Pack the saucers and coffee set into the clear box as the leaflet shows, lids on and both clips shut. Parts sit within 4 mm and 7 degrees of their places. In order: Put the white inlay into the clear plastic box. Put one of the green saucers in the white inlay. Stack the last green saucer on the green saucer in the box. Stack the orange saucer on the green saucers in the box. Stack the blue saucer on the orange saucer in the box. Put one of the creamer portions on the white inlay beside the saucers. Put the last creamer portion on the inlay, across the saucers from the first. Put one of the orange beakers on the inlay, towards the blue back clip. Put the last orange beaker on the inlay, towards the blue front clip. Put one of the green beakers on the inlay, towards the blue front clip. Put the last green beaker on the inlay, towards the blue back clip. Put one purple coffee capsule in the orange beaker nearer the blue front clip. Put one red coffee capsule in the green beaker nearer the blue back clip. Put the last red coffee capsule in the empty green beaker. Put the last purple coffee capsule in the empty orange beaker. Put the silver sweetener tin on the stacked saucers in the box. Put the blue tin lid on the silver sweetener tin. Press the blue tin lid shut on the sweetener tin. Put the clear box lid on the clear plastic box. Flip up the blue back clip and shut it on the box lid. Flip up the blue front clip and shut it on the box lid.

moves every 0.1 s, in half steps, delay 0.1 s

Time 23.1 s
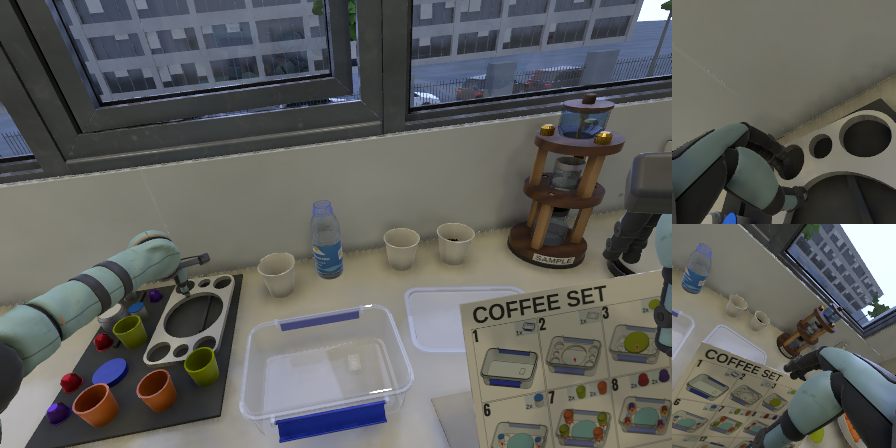C531 R553548295500600500537500593080t513490603i518589604m503590605e607514233 L396627394501600504553503415028t513481604i518440606m504440605e393573298

L500510496
L500500498
hold
hold
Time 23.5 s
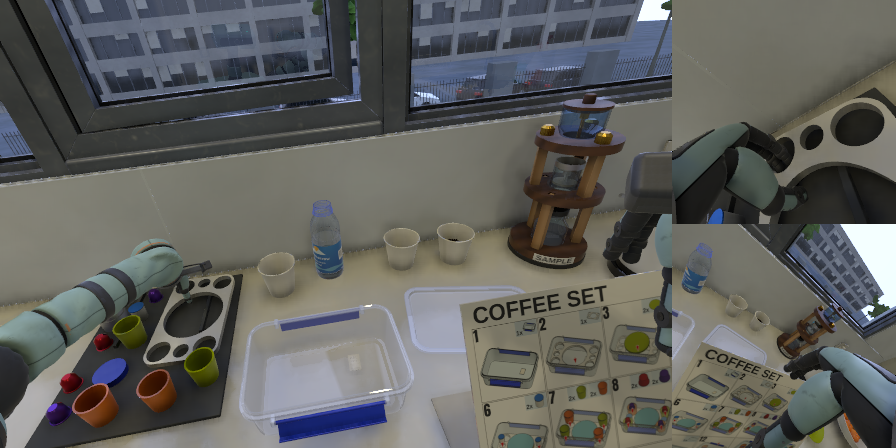C531 R553548295500600500537500593080t513490603i518589604m503590605e607514233 L396630393501600505553503415028t513481604i518440606m504440605e394574299

hold
hold
hold
L500494496
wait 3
Lt500495500i500506500m500505500
hold
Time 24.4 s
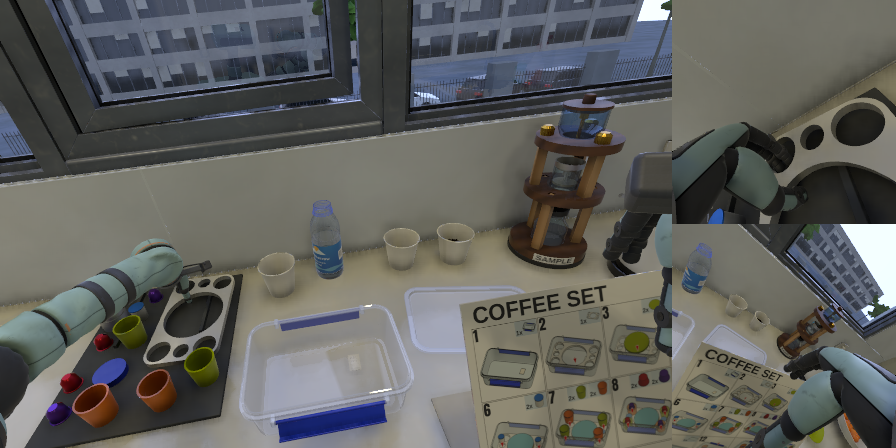C531 R553548295500600500537500593080t513490603i518589604m503590605e607514233 L396630393501600505553504415026t513480604i518441606m504441605e394574298

Li500506500m500505500
Lt500496500i500506500m500505500
Li500506500m500505500
Lt500497500i500507500m500505500
